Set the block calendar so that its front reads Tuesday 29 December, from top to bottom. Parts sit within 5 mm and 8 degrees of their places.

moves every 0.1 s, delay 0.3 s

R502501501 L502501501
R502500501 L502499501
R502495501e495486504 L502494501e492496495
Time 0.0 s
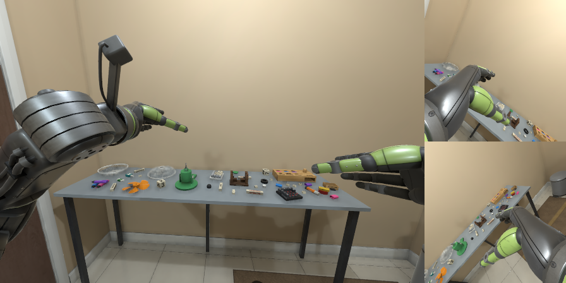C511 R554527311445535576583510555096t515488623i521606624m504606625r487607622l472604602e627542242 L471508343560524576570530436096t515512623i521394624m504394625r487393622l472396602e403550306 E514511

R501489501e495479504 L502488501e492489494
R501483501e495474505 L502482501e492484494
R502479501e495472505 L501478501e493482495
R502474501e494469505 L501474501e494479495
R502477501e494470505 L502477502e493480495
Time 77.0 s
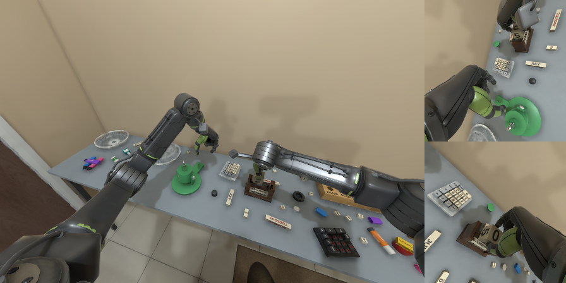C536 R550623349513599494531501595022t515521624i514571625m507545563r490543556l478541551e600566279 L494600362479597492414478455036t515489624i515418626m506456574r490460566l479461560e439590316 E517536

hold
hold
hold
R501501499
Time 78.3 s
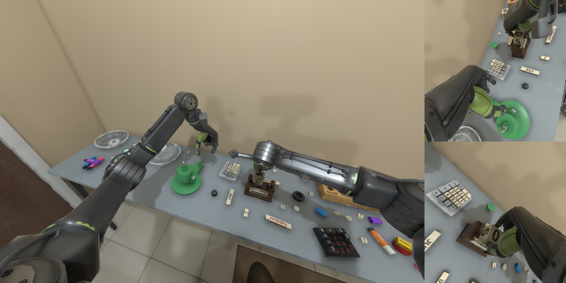C536 R550624349513599493532503595022t515521625i514571625m507545563r490543556l478541551e600566279 L494600362485596477415475453036t515489624i515418626m506456574r490460566l479461560e439587318 E517536

R500521499
R499515501
R498510503
R499506502
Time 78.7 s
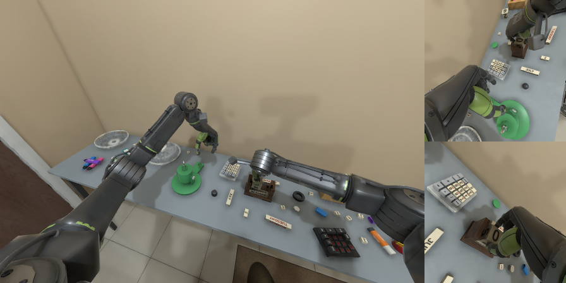C536 R550634349512599492532504595022t515521625i514571625m507545563r490543556l478541551e599572279 L494600362485596477415475453036t515489624i515418626m506456574r490460566l479461560e439587318 E517536

R501504500
R501502498
hold
hold
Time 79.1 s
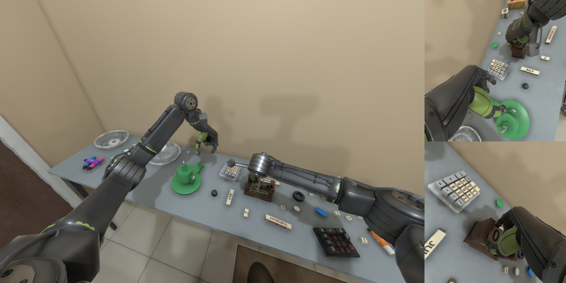C536 R549638350512599492532504595022t515521625i514571625m507545563r490543556l478541551e597574279 L494600362485596477415475453036t515489624i515418626m506456574r490460566l479461560e439587318 E517536

hold
Rt500506499i501494499
Rt500501500i500499500
Rt500498500i500502500
Rt500496500i500504500
Rt500493500i500508500m500499503r500499502l500499501
Rm500499507r500496504l501497503
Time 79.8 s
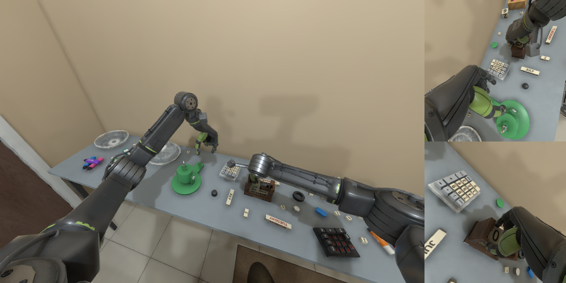C536 R549638350512599492532504595024t514520625i514572625m507545563r490543556l478541551e597575279 L494600362485596477415475453036t515489624i515418626m506456574r490460566l479461560e439587318 E517536

Ri501504500m500498507r500499505l501498505
R501501499t501499500m500499507r500499503
R501495499m500500505r500500506
R501485498l500501503e488489509
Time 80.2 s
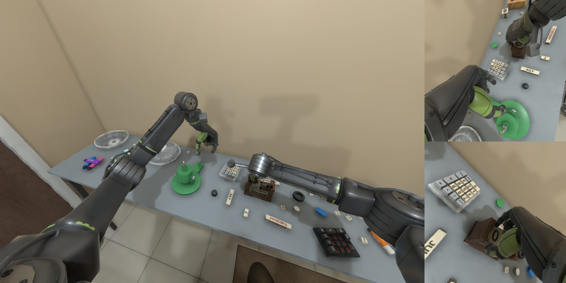C536 R549638350512599492532504595033t514514625i514579625m507544567r490541558l478539553e597575279 L494600362485596477415475453036t515489624i515418626m506456574r490460566l479461560e439587318 E517536

R501473498t500501500r500499505e488482510
R501464498m500500501r500500502l500500502
R512467500501499498500t500493500i500508500l500500501
R532479505503497494500
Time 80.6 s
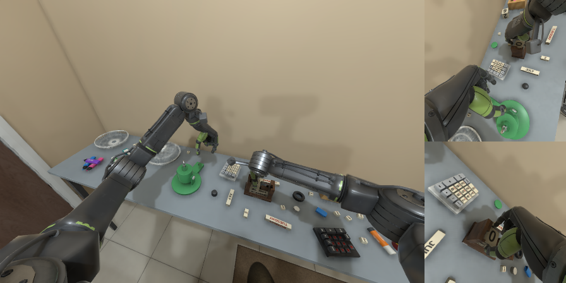C536 R549633350512599492532504595033t515513625i515579625m507544573r490540564l478540557e597573279 L494600362485596477415475453036t515489624i515418626m506456574r490460566l479461560e439587318 E517536

R548493509505495492500l501500501
R556506511506495491500e511497493
R557514512506495490500
R557515512506494489500
